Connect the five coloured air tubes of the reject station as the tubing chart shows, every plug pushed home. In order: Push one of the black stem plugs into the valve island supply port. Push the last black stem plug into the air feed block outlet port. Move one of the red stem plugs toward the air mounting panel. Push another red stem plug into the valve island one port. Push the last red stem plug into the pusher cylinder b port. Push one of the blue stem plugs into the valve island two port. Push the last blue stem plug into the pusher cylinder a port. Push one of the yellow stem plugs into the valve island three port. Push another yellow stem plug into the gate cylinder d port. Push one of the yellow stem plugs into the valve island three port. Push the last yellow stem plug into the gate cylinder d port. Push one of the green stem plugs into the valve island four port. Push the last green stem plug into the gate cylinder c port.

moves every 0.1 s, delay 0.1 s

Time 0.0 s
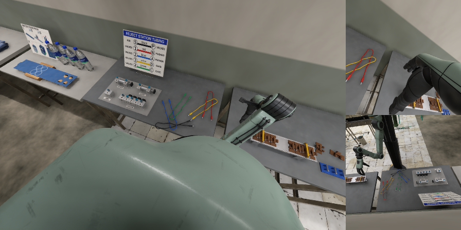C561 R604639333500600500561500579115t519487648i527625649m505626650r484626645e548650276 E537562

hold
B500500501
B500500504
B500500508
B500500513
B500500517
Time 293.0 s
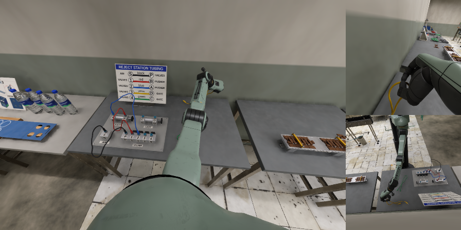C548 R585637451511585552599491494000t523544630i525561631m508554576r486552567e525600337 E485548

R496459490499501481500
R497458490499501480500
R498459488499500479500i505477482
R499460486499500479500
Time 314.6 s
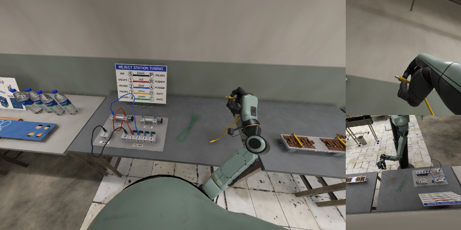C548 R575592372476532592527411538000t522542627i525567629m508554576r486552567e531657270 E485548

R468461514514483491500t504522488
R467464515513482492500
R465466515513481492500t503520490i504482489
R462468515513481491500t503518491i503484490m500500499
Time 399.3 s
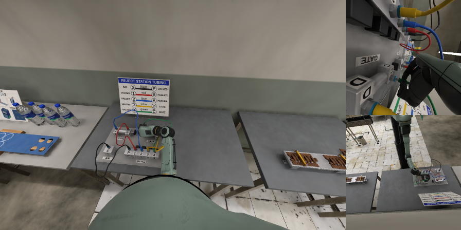C548 R446679384467549581407498463000t522542628i525567631m508555575r486552568e496664268 E485548

R501502499t504522486i504478484
hold
Ri505479485
hold
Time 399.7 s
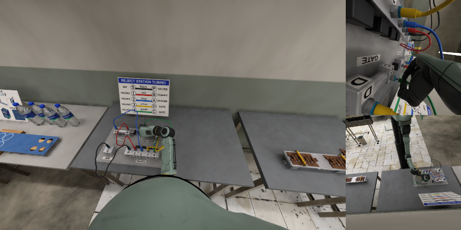C548 R446679384467549581407498463000t522542628i525567631m508555575r486552568e496664268 E485548

hold
hold
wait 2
R499503498
R500506498
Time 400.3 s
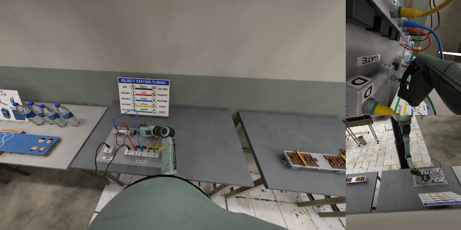C548 R447679384467549581407498463000t522542628i525566631m508555575r486552568e496664268 E485548

R500509498
R500510499
R500513499
R499515499
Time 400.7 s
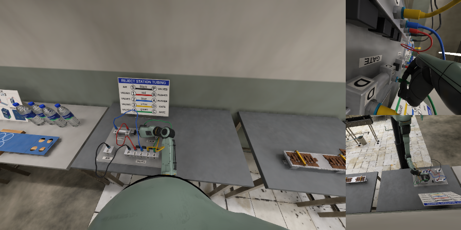C548 R446681384467549581407498463000t521543628i525567631m508555575r486552568e496664268 E485548

R499513500
hold
R499511500
hold
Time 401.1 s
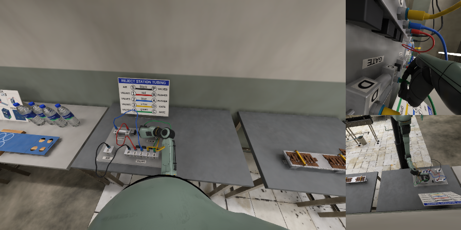C547 R446682385467549581407498463000t520542628i525567631m508555575r486552568e496664268 E485548

R499506500
R499502500
R499498500
R499495500
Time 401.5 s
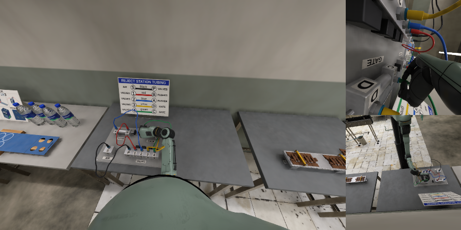C548 R446682384467549580407498463000t520542628i525567631m508555575r486551568e496664267 E485548

hold
hold
hold
R500499499t501512494i502488493
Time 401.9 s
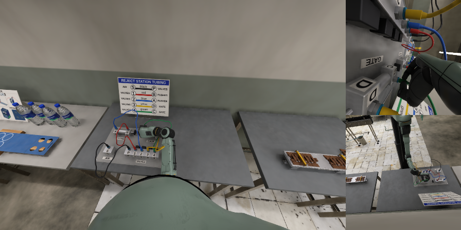C548 R446682384467550580407498463000t522542628i525566631m508555575r486551568e496664267 E485548

R500500499t499500500i500499500
Rt500499500i500501500
R500498499
R501497497t501499500i500501500
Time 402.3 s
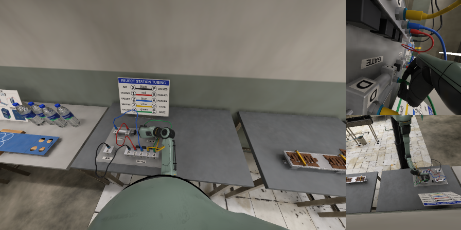C548 R447682384467549581407498463001t522541629i524567631m508555575r486552568e496664267 E485548

R502497494i500502500
R504495489500499500500t500495500i499505500m500500501r500500501
R507491485500498500500t500492500i499510499m500499506r500498505
R512485483499496500500t500494500m500497509r500499506
